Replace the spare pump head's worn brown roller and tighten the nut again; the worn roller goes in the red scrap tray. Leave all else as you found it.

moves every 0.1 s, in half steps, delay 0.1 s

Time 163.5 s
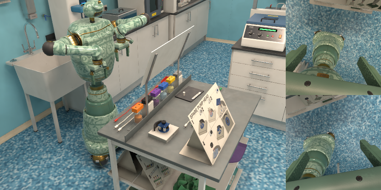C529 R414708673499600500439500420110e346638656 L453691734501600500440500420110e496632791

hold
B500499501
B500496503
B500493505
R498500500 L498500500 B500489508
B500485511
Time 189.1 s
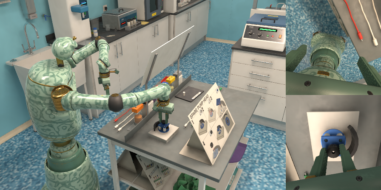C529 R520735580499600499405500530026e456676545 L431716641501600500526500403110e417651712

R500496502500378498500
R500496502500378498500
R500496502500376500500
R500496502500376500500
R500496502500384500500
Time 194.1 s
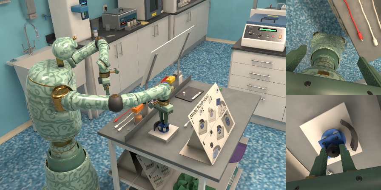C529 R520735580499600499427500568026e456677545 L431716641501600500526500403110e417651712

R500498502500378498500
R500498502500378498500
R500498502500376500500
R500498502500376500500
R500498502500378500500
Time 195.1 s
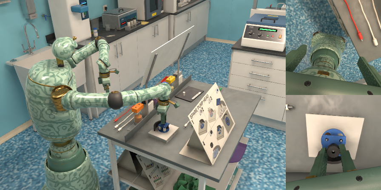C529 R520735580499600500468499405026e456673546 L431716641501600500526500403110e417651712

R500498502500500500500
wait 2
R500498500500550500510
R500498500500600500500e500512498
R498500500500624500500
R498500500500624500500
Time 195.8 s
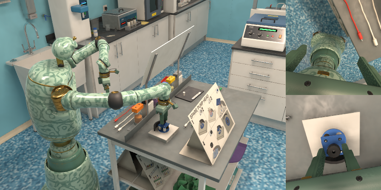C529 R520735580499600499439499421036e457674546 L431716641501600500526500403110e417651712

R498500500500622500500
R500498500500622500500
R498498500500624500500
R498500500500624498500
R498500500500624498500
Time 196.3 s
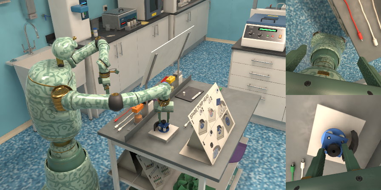C529 R520735580499600499402499521036e457676546 L431716641501600500526500403110e417651712

R500498500500624500500
R500498500502624500500
R498500500500622500500
R498500500500622500500
R498498500500622500500
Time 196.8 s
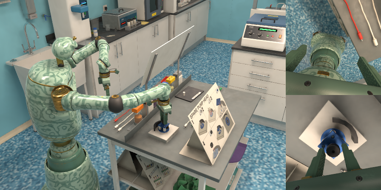C529 R520735580500600499477500597036e456678545 L431716641501600500526500403110e417651712

R498500500500622500500
R500500500500624500500e500518502
R500500500500624500500
R498500500500624500500
R498498500500622500500
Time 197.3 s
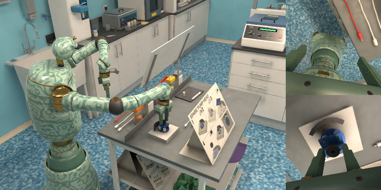C529 R520735580500600499578501563036e457682545 L431716641501600500526500403110e417651712

R498498500500622500500
R500498500500622500500
R498500502502622500500
R498500502502624500500
R498500500500608502485
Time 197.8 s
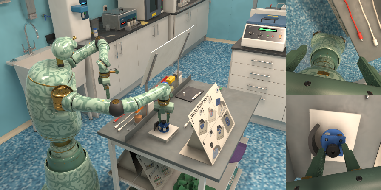C529 R520735580500600499591500458036e457685546 L431716641501600500526500403110e417651712

R498500500500524502500
R500498500500434500500
R500498500500386500500
R500498500500376498500
R500498500500376498500
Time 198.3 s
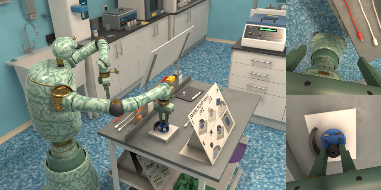C529 R520735580499600499586500449026e457684546 L431716641501600500526500403110e417651712

R500498500500376500500
R500498500500376500500
R500498500500376498500
R500498500500378498500
R500498500500378498500
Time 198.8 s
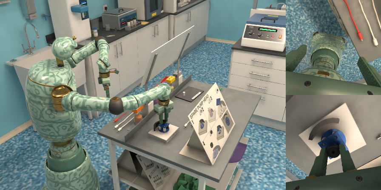C529 R520735580499600500576501565026e457681545 L431716641501600500526500403110e417651712

R500498500500376498500
R500498500500376498500
R500498500500376498500
R500498500500378498500
R500498500500378498500
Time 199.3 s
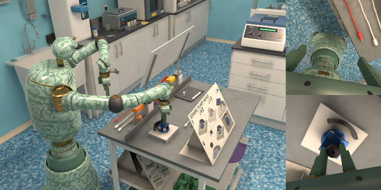C529 R520735580499600499486501599026e457678545 L431716641501600500526500403110e417651712

R500498500500378500500
R500498500500376500500
R500498502500376498500
R500498502500376500500
R500496502500376500500
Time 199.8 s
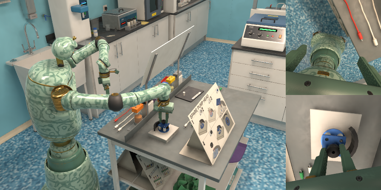C529 R520735580500600499402500520026e456675546 L431716641501600500526500403110e417651712

R500496502500376498500
R500496500500376500500
R500496500500378500500
R500494500500386500500
R500496500500428500500
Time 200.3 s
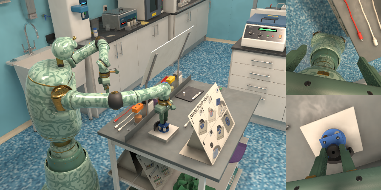C529 R520735580499600500440499420026e456673546 L431716641501600500526500403110e417651712

R498498500500472500500
hold
hold
R498482500
R499468496500506500500
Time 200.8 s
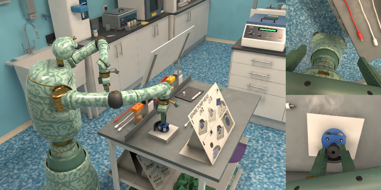C529 R520734580499600500469499405026e456672546 L431716641501600500526500403110e417651712

R494470471500528500500e490492474
R489484440500556500500
R486494413500578500500
R486498405500590500500
R483506407500598500500
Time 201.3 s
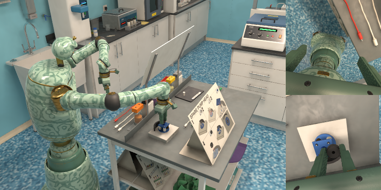C529 R518729569500600500438499422026e453671538 L431716641501600500526500403110e417651712

R484516415500598500500
R488542432500578500500
R491568448500556500500
R496584471500536500500
R499584490500524500500
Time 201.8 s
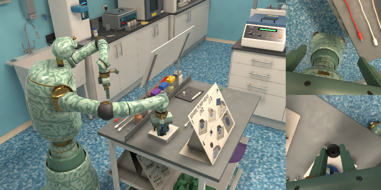C529 R515738549500600500401500485026e447676525 L431716641501600500526500403110e417651712

R498568500500516500500
R498546502500510500500
R500528502500506498500
R500516502
R498514500
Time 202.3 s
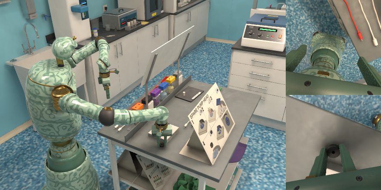C529 R514753548499600500400499500026e448684525 L431716641501600500526500403110e417651712

R498512500
R500508500
hold
hold
hold
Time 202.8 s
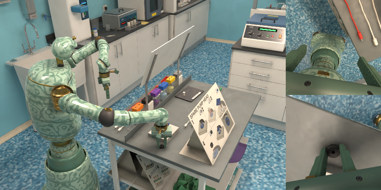C529 R514756548500600500400500500026e448685526 L430716641501600500526500403110e417651711

R500500500
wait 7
R500498500500500500518
hold
hold
hold
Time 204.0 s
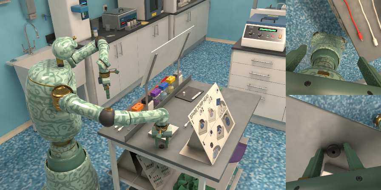C529 R515756548500600500400500500044e448685526 L431716641501600500526500403110e417651712

R498496500
R498486500
R498470500
R500448500
R500432502
R499416508
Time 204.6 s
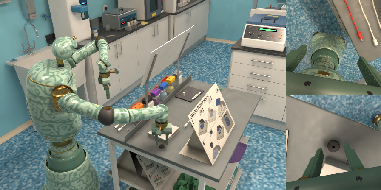C529 R515748548500600500400500500044e447682525 L431716641501600500526500403110e417651712

R500410514500502500488
R502428527500512500500
R504454539500522502500
R507478548500530502500
R507488551500534500500
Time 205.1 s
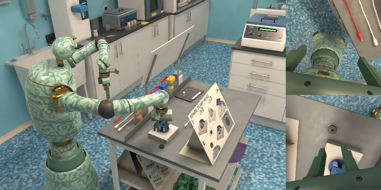C529 R516731554500600500401500511032e448674527 L431716641501600500526500403110e417651711

R506494555500534500500
R508498558500534500500
R509500560500534500500
R509500560500534500500
R508498558500532500500
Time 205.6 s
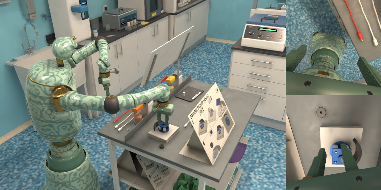C529 R518730569499600499409500541032e453674537 L431716641501600500526500403110e417651711

R506498553500530500500
R504500541500522498500
R502500527500514498500
hold
R500498502500502500500
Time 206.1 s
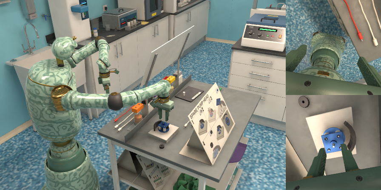C529 R520730579500600499419500559032e456674545 L431716641501600500526500403110e417651711

R500498500
hold
R500502500
R498516500
R498532500
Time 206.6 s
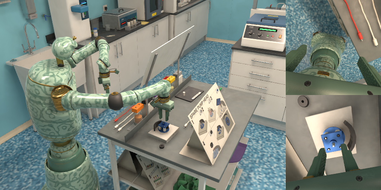C529 R520731580500600499419500559032e456674546 L431716641501600500526500403110e417651712

R498538500
R500534500
R498520502
hold
hold
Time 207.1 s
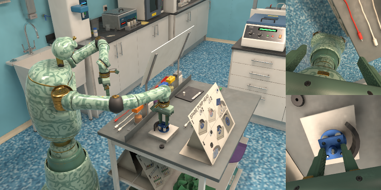C529 R520738580500600499419500559032e457679546 L431716641501600500526500403110e417651712

R500498498500500500479
hold
hold
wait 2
R498488502
R498474500
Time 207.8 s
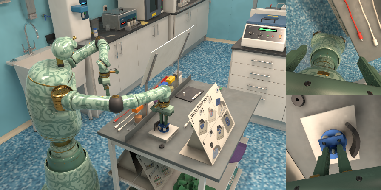C529 R520738580500600499419500559017e457679546 L431716641501600500526500403110e417651712

R498460500
R498454500
R482460483
R460474458
R439488434
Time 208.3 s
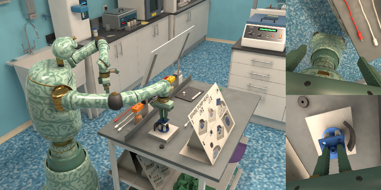C529 R520730580500600499419500559017e456674544 L431716641501600500526500403110e417651711

R426496423
R426516423
R433542432
R451572450500502502500
R474592472
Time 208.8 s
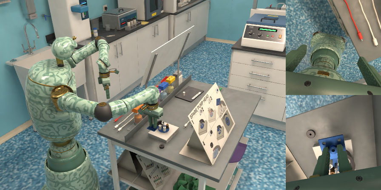C529 R502732561500600499419501559017e443675519 L431716641501600500526500403110e417651712

R491590491
R498572500
R498546500
R498526500
R500516500
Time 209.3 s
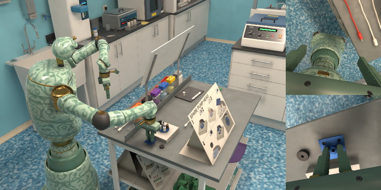C529 R498751558499600499420500560017e441684517 L431716641501600500526500403110e417651712

R500514500
R498512500
hold
hold
R500500500
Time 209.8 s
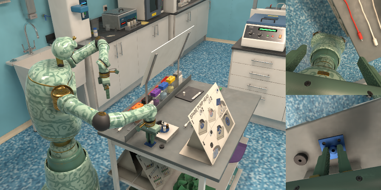C529 R498755558500600499420500560017e441685517 L431716641501600500526500403110e417651711

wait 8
R500500500500500500515
hold
hold
hold
R498494500
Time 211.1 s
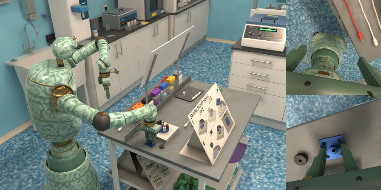C529 R499755558500600499420500560032e441685517 L431716641501600500526500403110e417651712

R498482500
R498466500
R498448500
R500432502
R505416507
